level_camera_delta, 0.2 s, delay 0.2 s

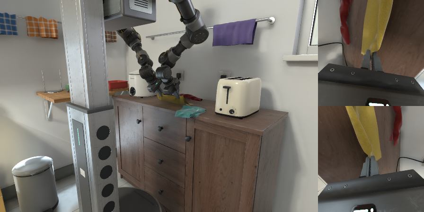R 123 220 1214, 47 76 45, 55 -65 53, 2. L 15 220 1325, 46 76 45, -55 65 -53, 7. Base. Camera 1080, 0 23 97, 100 1 0

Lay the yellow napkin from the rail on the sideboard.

R483519483502500498498 L483520484502500498495 B500500500
